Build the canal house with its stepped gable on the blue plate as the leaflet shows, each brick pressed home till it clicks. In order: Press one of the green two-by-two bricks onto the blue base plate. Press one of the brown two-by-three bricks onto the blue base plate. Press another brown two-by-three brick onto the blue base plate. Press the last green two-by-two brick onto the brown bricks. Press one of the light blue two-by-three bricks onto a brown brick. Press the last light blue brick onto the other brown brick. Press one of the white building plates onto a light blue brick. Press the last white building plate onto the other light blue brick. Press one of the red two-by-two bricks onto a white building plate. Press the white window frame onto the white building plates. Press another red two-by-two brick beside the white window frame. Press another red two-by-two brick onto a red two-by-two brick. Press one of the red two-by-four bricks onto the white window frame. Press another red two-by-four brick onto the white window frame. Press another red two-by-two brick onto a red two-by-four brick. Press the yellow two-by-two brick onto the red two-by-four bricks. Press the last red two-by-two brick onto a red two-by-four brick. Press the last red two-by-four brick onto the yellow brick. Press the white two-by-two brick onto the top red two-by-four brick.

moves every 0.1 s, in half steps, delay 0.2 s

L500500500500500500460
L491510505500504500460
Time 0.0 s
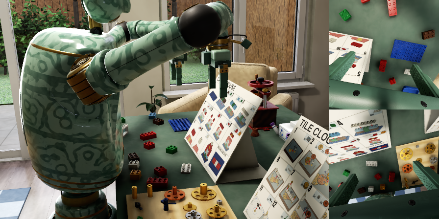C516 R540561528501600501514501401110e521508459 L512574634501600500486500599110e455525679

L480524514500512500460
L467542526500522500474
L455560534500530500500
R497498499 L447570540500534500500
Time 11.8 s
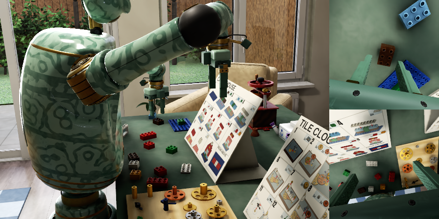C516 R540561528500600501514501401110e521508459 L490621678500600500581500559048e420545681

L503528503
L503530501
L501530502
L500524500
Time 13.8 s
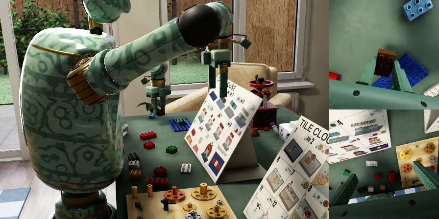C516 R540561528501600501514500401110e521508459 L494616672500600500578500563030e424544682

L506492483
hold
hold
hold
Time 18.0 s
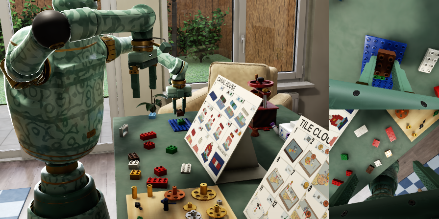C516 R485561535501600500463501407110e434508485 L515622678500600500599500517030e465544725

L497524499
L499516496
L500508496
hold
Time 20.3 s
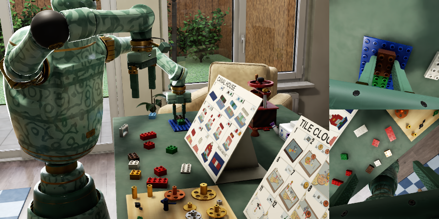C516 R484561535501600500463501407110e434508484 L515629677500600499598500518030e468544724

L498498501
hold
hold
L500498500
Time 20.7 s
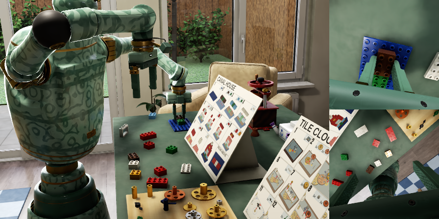C516 R485561535501600500463501407110e434508484 L515628677500600499598500518030e467544724

hold
L500494500
L501492497
L501498497502500499500
L500504500
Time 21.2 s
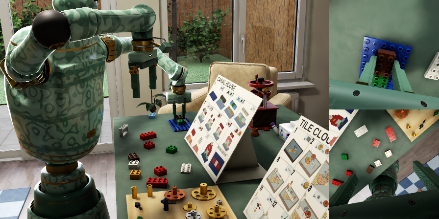C516 R485561535501600500463501407110e434508485 L515628677500600499598500518030e467544724

L500504500
L500502500
hold
hold
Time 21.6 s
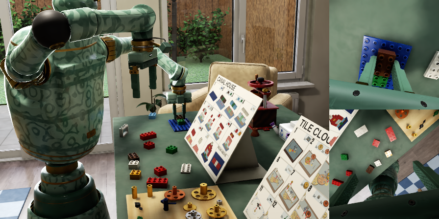C516 R485561535501600500463500407110e434508485 L515628677500600500598500518030e468544724

L498500501
hold
L497500499
L499500498
hold
L502500499
hold
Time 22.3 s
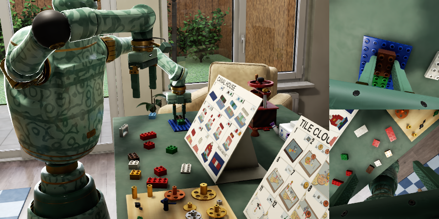C516 R485561535501600500463501407110e434508485 L515629677500600500598500518030e468544724

L501500502
L499504503
L498510501
L498516501
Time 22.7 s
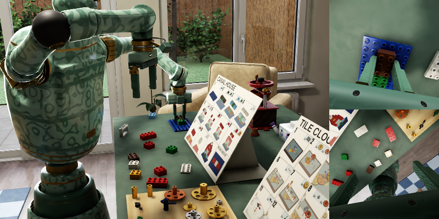C516 R485561535501600500463501407110e434508485 L516629677500600500598500518030e468544724

L498522501
hold
L496516501
L496508501
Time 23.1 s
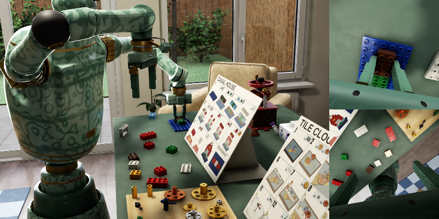C516 R484561535501600500463501407110e434508485 L516630677500600500598500518030e469544723

L496502501
L497500499
hold
L498500501
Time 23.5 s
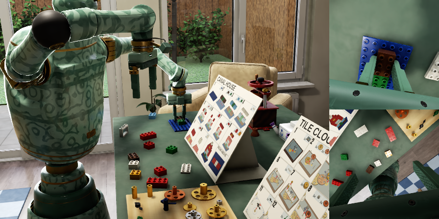C516 R485561535501600500463500407110e434508484 L516630677500600500598500518030e468544724

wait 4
L500502500
hold
hold
L498496501
L498492501
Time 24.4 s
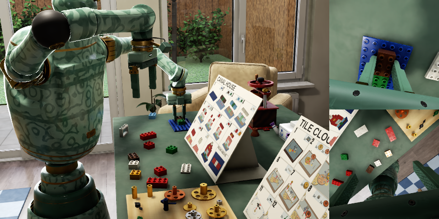C516 R484561535501600500463501407110e434508485 L515630677500600500598500518030e469544724

hold
hold
hold
hold
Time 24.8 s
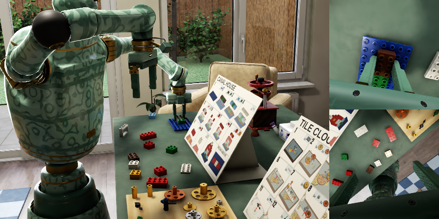C516 R485561535501600500463501407110e434508485 L515629677500600500598500518030e468544724

hold
hold
hold
L500498500
hold
hold
L497502499
L497506499500500500518
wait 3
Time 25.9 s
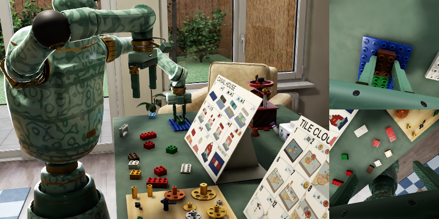C516 R485561535501600500463501407110e434508485 L515630677500600500598500518049e469544724

L500496500
L500476500
L499456496
L490458478500498500500
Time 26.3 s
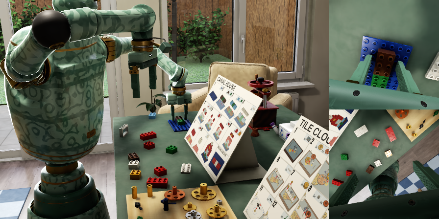C516 R485561535501600500463500407110e434508484 L515627677500600500598500518048e468544724

L481470456500496500500
L474480431
L465488415500496500500
L459494404500496500500
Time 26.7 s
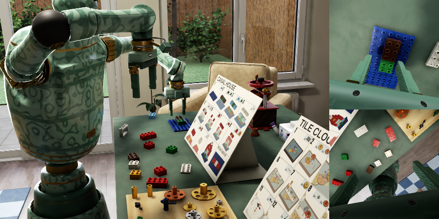C516 R485561535501600500463500407110e434508485 L511620668500600500598500519048e469543723

L458496402500496500500e570500458
L458498402498496501500e576494447
L459498404498496501500
L459498404500496500500
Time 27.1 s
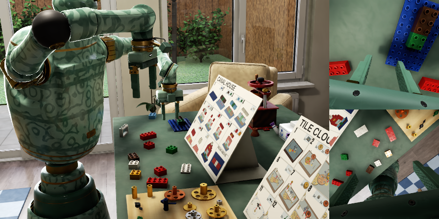C516 R485561535501600500463500407110e434507485 L502619647500600500597499522048e484543714

L459498404500494500500
L458498402
L458500402498496501500
L460500402498496501500e560496383
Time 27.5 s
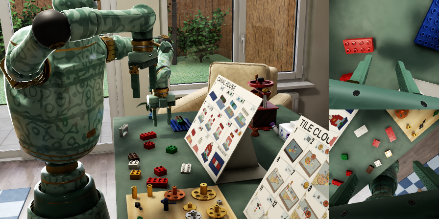C516 R485561535501600500463500407110e434507485 L493619626500600501597499525048e502544694

L460498402498494501500e548496379
L461498404e533502380
L460498402497496499500e523500376
L460500402497496499500e511504378
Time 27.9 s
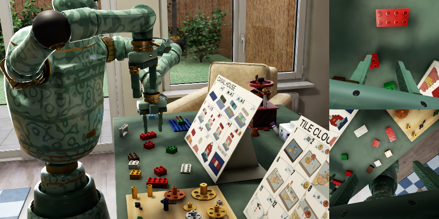C516 R485561535501600500463500407110e434507485 L484619604500600501596500529048e512543667

L461500404498496501500
L462502405498496501500
L464504411500496500500
L471508430500496500500
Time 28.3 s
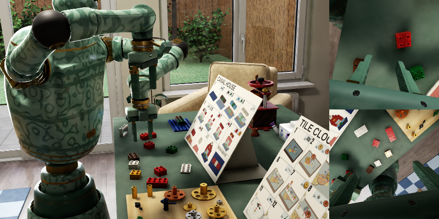C516 R485561535501600500463500407110e434508485 L474620583500600500595500532048e513544641

L481512451
L493508475497498499500
hold
L500500500498500501500
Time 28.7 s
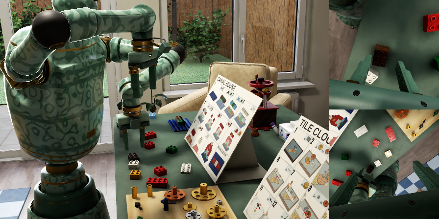C516 R485561535501600500463500407110e434508485 L469622572500600501594500534048e510545628

hold
L498502501
L496518500
L495534498
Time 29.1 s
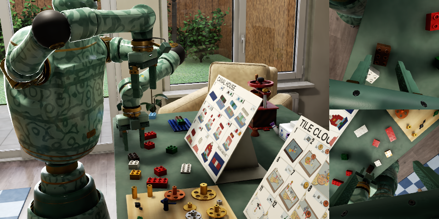C516 R485561535501600500463501407110e434508485 L469622572500600500594500534048e510546628

L495542498498502501500
L496540500
L497522499498500501500
L498506501
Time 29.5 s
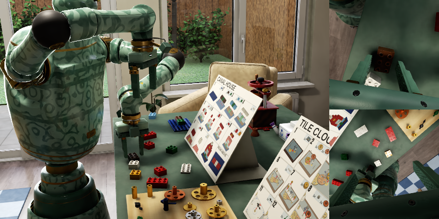C516 R485561535501600500463501407110e434508484 L468630571499600499594501533048e509553628

hold
L498500501500500500460
L500500500500500500460
L500498500500500500460
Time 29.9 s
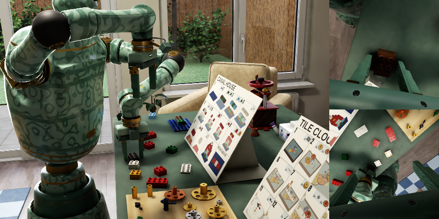C516 R485561535501600500463501407110e434508484 L468631571499600499594501533048e509553628

L500498500500500500490
L498496501500500500490
L499478503500500500490
L502458506
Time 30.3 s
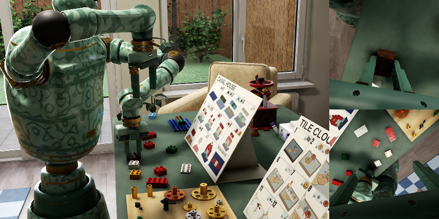C516 R485561535501600500463501407110e434508484 L468631571499600499594501533030e509553628

L512448519500502500500
L521450537
L534462560500504500500e517474573
L543476578502504499500e517486594
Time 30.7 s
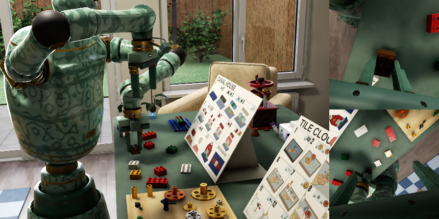C516 R485561535501600500463501407110e434508484 L471621576499600498595501532030e511545634

L549488588502504499500
L550496592503506501500
L550500590
L550500592502504499500
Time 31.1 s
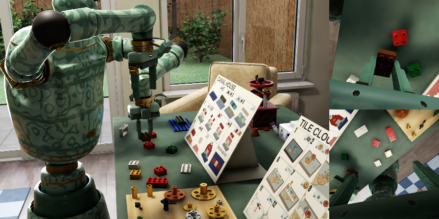C516 R485561535501600500463501407110e434508484 L482618594499600499596501528030e514543657

L550500592502504499500
L550500590502504499500
L551502590502506499500
L551502588
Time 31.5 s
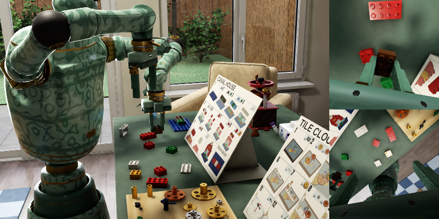C516 R485561535501600500463501407110e434508484 L493618614499600499597501525030e508543682

L551500590502504499500
L552500591500504500500
L550500592500504500500
L549500588502504499500
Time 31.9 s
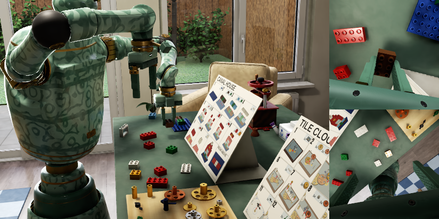C516 R485561535501600500463501407110e434508484 L505618633499600499598501522030e496543703

L549504584502506499500
L545508577
L534514562502502499500
L521518539501502497500
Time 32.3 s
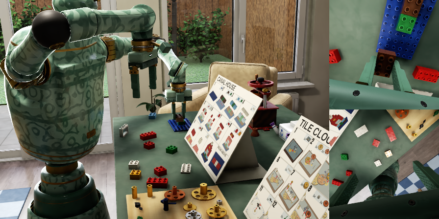C516 R485561535501600500463501407110e434508484 L516619652499600499598501519030e484543714

L509512518501502497500
L502504506
hold
hold
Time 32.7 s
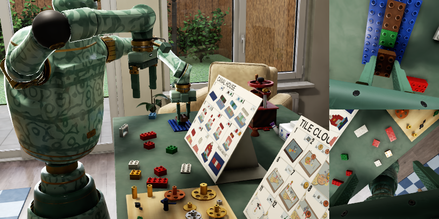C516 R485561535501600500463501407110e434508484 L519622657500600500598500517030e482544715

L497512499
L493522498498500501500
L494526500
L496526501
L498518501
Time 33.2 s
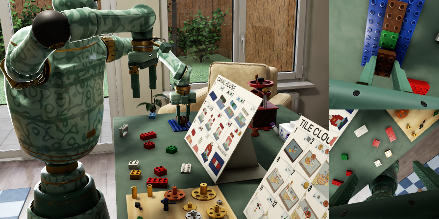C516 R485561535501600500463501407110e434508484 L519625657500600499598500518030e483545715

L499508503
L499502503
hold
L500500500
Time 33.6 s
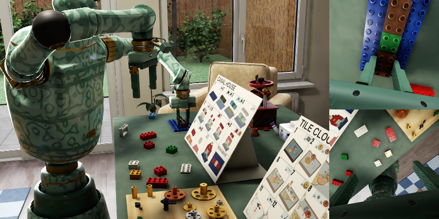C516 R485561535501600500463501407110e434508484 L518629657500600499598500518030e483545715

L499500498
L500500500
hold
hold
L498500501
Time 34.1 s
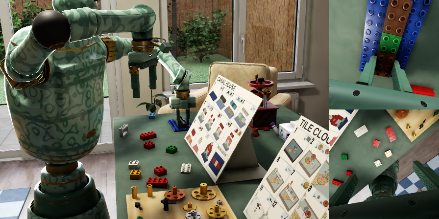C516 R485561535501600500463501407110e434508484 L519629657500600499598500518030e483546715

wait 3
L499500498
L499504498
L500510500
L499516503
L499522503
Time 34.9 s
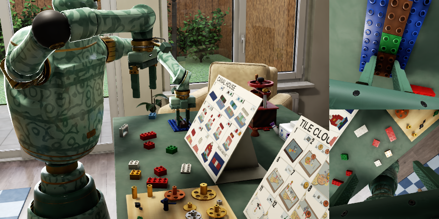C516 R484561535501600500463501407110e434508485 L518629657500600499598500518030e483546714

hold
hold
L498504501
L498492501
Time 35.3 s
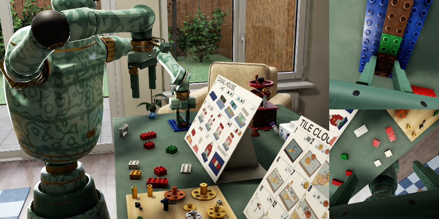C516 R484561535501600500463501407110e434508484 L518630657500600499598500518030e483546714

L500490500
hold
hold
hold
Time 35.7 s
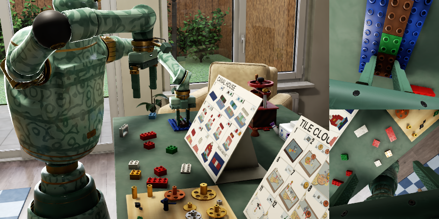C516 R485561535501600500463501407110e434508484 L518629657500600499598500518030e483546715

L498502501
L498506501500500500518
hold
hold
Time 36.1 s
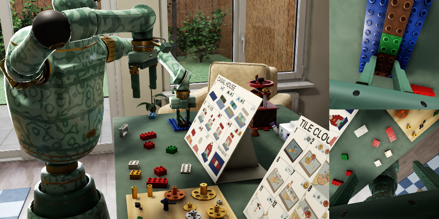C516 R485561535501600500463501407110e434508484 L518629657500600499598500518030e483546715

hold
L498496501
L500476500
L499456496500498500500
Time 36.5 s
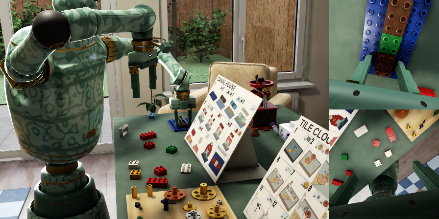C516 R485561535501600500463501407110e434508484 L518629657500600499598500518048e483546715

L495450482500492500500
L493456464500486500500
L490464440500480500500e536486471
L486468420500474500500
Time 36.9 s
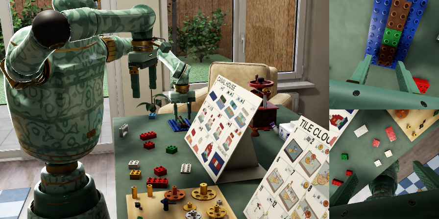C516 R484561535501600500463500407110e434508485 L517620653500600499597500523048e483544715

L483474410500472500500
L481480407500472500500
L482486404500474500500
L482492404500472500500
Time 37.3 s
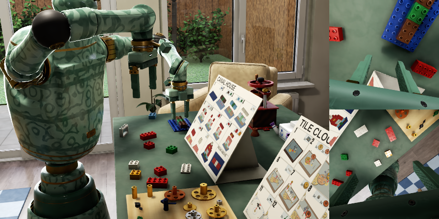C516 R485561535501600500463500407110e434508485 L514614634500600499591500542048e496541703

L481498407500472500500
L481504407500472500500e548490407
L481512407500472500500e542492403
L482516408500474500500
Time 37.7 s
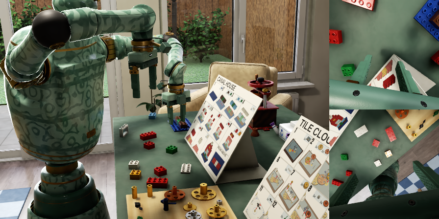C516 R485561535501600500463500407110e434508485 L509614613500600500579500561048e508539683

L483520410497474499500
L484524420497476499500
L489526438499480498500
L493524460500486500500
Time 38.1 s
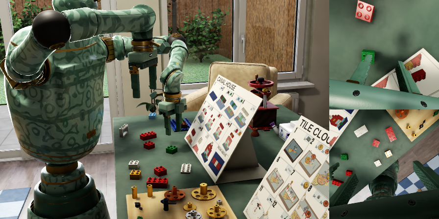C516 R485561535501600500463500407110e434508485 L505618594500600500566500575048e513540662

L495514482498492501500
hold
hold
hold
